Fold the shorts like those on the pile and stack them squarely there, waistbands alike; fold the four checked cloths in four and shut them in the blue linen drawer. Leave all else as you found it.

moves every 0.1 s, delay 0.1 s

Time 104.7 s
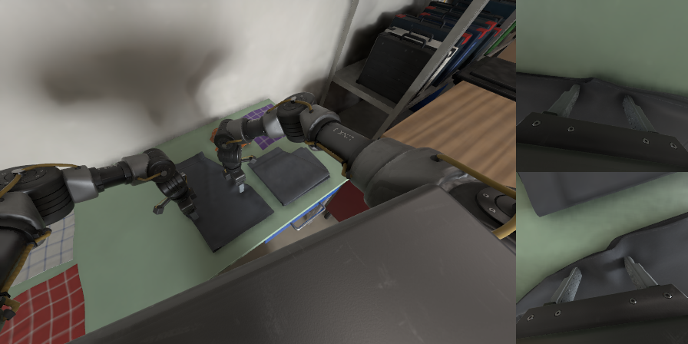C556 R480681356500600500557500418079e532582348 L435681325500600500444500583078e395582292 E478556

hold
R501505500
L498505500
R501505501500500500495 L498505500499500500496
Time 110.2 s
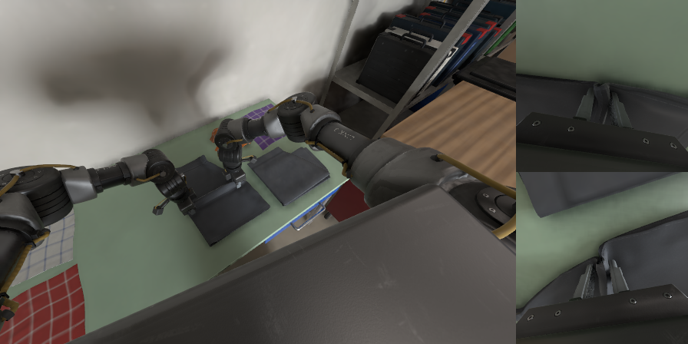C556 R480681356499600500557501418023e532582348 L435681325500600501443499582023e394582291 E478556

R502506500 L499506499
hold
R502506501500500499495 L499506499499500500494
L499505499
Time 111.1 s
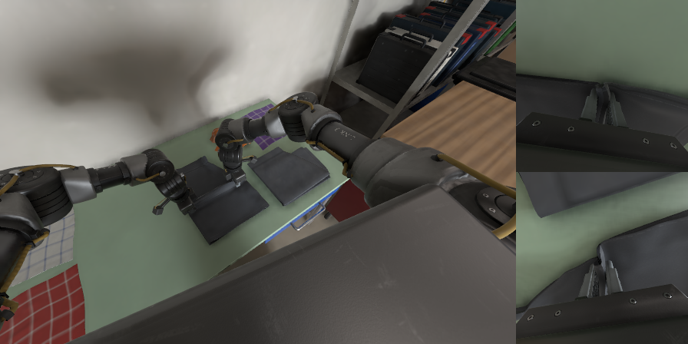C556 R480681356499600501557501418014e533582349 L435681325500600501443499582016e394582291 E478556

hold
R502506501499500499494 L498505499499500500492
hold
L498506498
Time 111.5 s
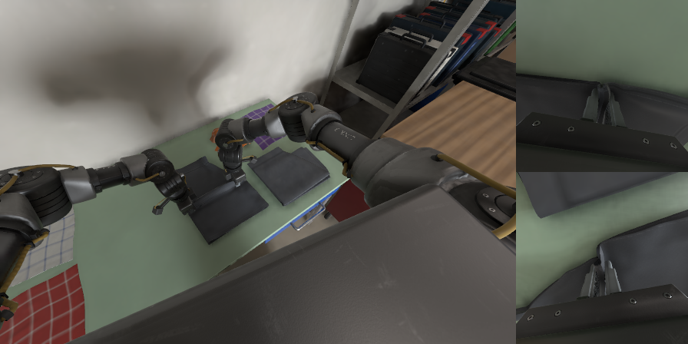C556 R480681356499600500556501417012e533582348 L435681325500600501444499583013e394582291 E478556

hold
R502505501500500499494 L498506498499500501493
hold
R502506501500500499495
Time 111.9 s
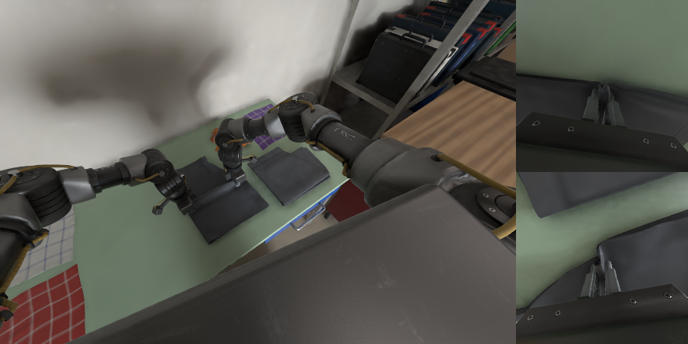C556 R480681356499600500556501417011e532582348 L435681325500600501444499583012e394582291 E478556

R502506501500500499495
R502506501500500499495 L498505498
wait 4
R502499501 L498500499
R503493501501500500500 L498494499499500501500
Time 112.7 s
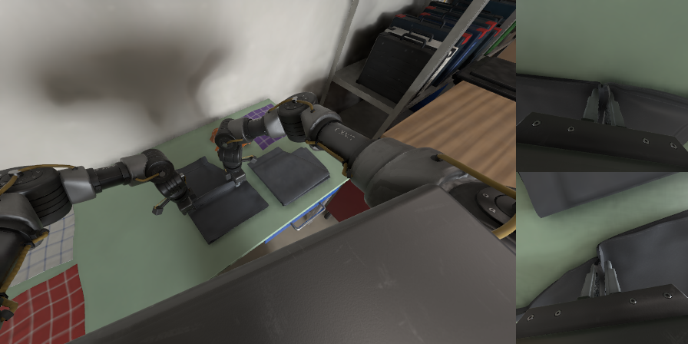C556 R480681356499600500556501417011e532582348 L435681325500600501444499583012e394582291 E478556

R502487501 L498488499500500501500
R502483501502500500500 L499483499
R502479501502500500500 L499479499501500501500
R501477500502500501500 L499477499501499502500
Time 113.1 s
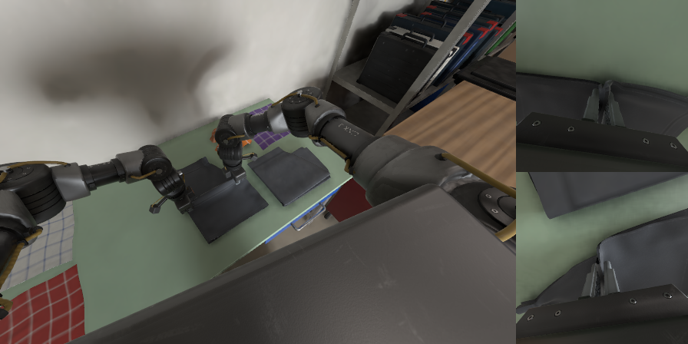C556 R480675356499600502557503418009e535579349 L435676324499600501444498583012e393579290 E478556

R501476500502500501500 L499476499502499502500
R501475501503500501500 L499475500502500503500e498477505
R501473502504500502500 L499474500503500503500e499469507
R501472501505500503500 L500472500504500503500e499469506
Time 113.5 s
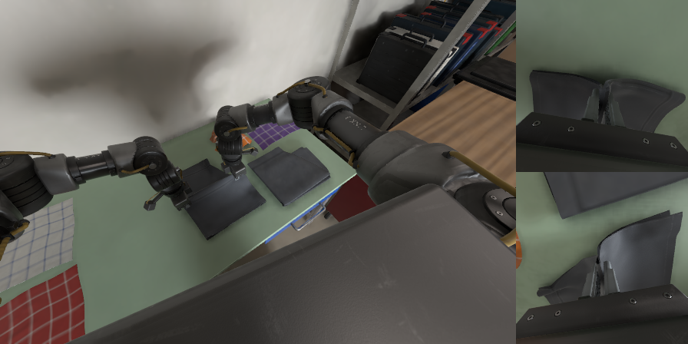C556 R480666356497600505557506418009e538573351 L435666324496600505443494582012e391573291 E478556

R502470500506500503500 L500471499505500504500e500471505
R501469501506500503500e508474506 L500470499505500504500e502467505
R501469501506500504500e506469505 L499470499505500504500e505464507
R501469501506500504500e507470505 L499469500505500504500e505462506
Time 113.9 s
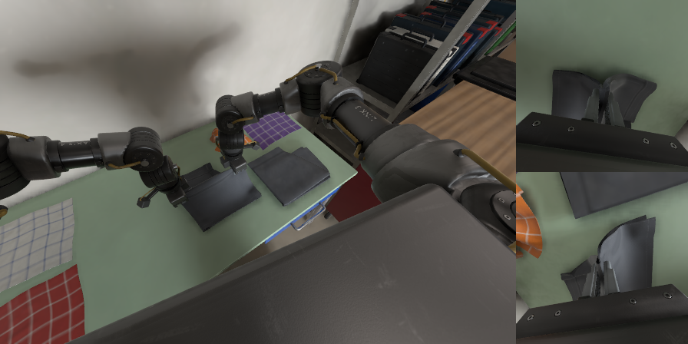C556 R480653356491599514556516419009e542563355 L434653324491599512444484581012e392557294 E478556

R501469500506500504500e508475504 L500469500505500504500e506466504
R501468500505500503500e506472502 L500468500505500504500e508465503
R501468501506500504500e504468501 L500469500506500504500e511462503
R500468501507500504500e505470500 L500469500506500505500e513465503
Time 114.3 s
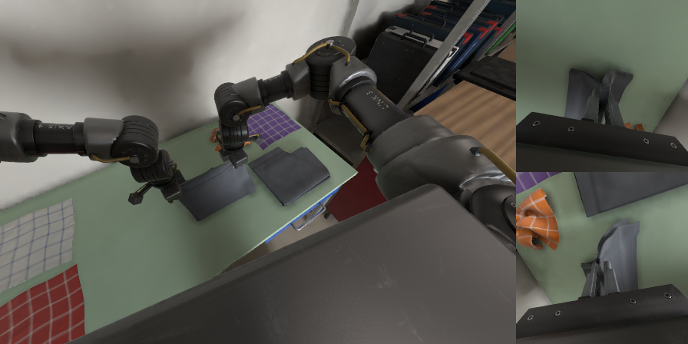C556 R480642356487597520555524420009e544555355 L434642325486597519445476580012e394546295 E478556

R500469501507500504500e506475500 L500470500507500505500e511470501
R500470501506501504500 L500471500506500505500e512469500
R500471501506500504500 L499472501506501504500e515465499
R500472501507500504500e503475498 L499472501506500504500e515467498
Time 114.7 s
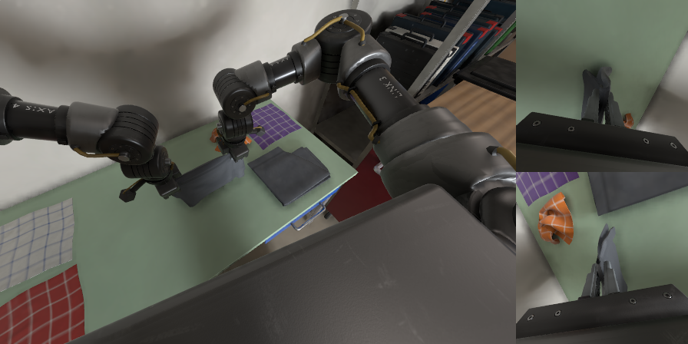C556 R480630356481594528553534422009e546544355 L434630325480594528447466577011e399533296 E478556

R500475500506500504500e501471496 L500474500506500504500e513473498
R500476500506500504500e501473496 L500476500505500504500e516473497
R499477500505500503500 L499477500505500504500e518470496
R500479500505500503500 L499479501504500504500e516473496
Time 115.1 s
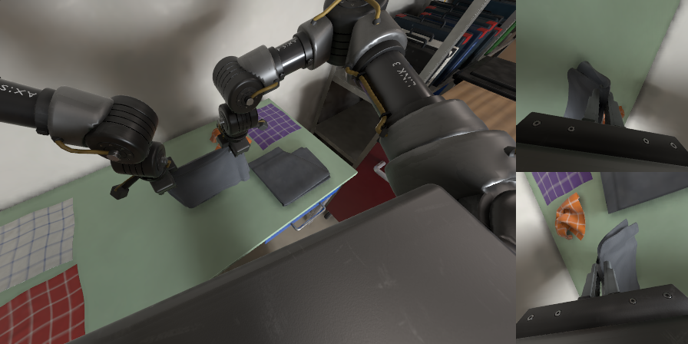C556 R480621356476590536551543426009e547534354 L434621325475590535449457575011e404521295 E478556

R500481501504500503500 L500481500504500503500
R500484501504500503500 L500484500504500502500
R500489501 L500490500
R500495500 L499495500501500501500
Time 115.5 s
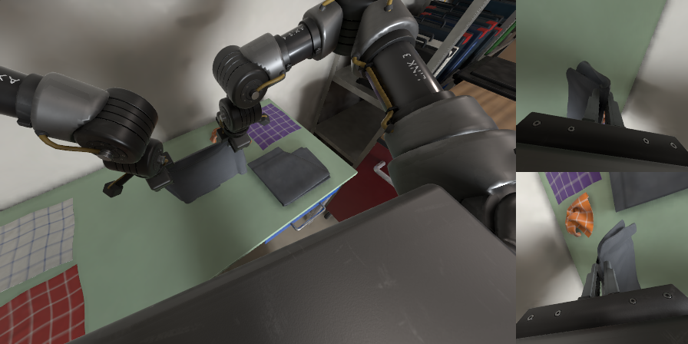C556 R480613357472587541549549428009e548529353 L434613325472587540451451572011e409512293 E478556

hold
hold
L500500500
hold
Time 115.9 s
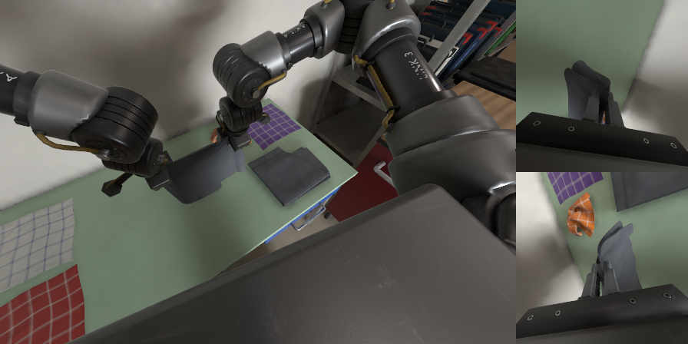C556 R480613357472587541549549428009e549528353 L434613325472587540451451572011e409512293 E478556

hold
hold
hold
hold
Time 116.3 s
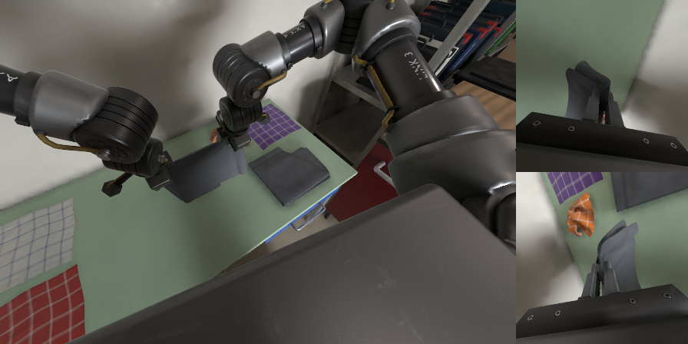C556 R480613357472587541549549428009e549529353 L434613326472587540451451572011e409512293 E478556

hold
hold
hold
hold
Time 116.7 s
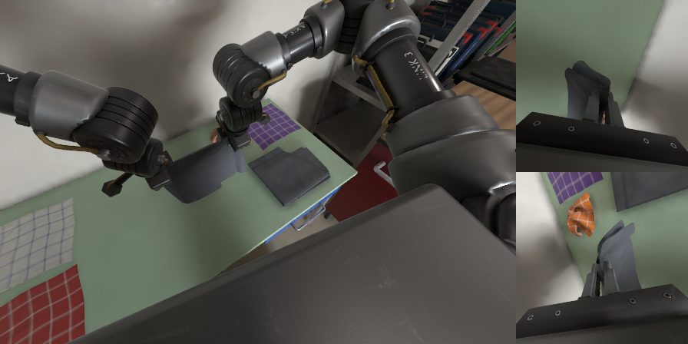C556 R480613357472587541549549428009e549529353 L434613326472587540451451572011e409512293 E478556

hold
hold
hold
hold
